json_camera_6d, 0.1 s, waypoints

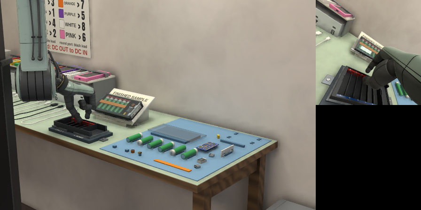R -265 41 1838, 14 90 42, 75 -37 55, 5, tips 19 39 148, 21 72 150, 8 54 80, -13 50 72. Camera 596, 0 -96 -28
{"arm": {"position": [-0.265, 0.041, 1.838], "rotation": [-0.647, -0.242, 0.723, 0.750, -0.373, 0.546], "gripper": 0.005, "thumb": [0.019, 0.039, 0.148], "index": [0.021, 0.072, 0.150], "middle": [0.008, 0.054, 0.080], "ring": [-0.013, 0.050, 0.072]}}

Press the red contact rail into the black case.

{"arm": {"position": [-0.267, 0.040, 1.838], "rotation": [-0.633, -0.240, 0.736, 0.759, -0.376, 0.531], "gripper": 0.004, "thumb": [0.019, 0.039, 0.148], "index": [0.021, 0.073, 0.150], "middle": [0.008, 0.051, 0.086], "ring": [-0.013, 0.049, 0.078]}}
